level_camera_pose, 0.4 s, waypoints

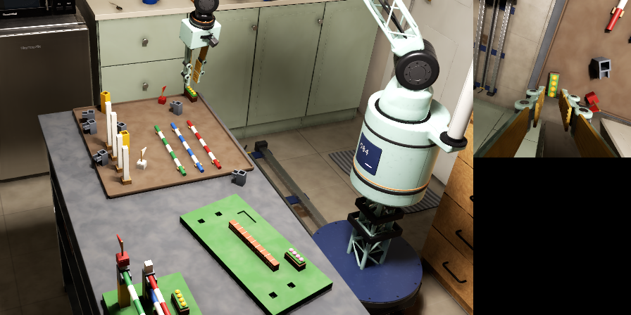R -80 1022 1950, -11 98 15, -80 0 -60, 31. Base. Camera 1122, 5 58 82, 100 -9 0
R480756737489598515420500440031 B500500500

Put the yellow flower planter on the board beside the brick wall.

R480769737489598516421501439031
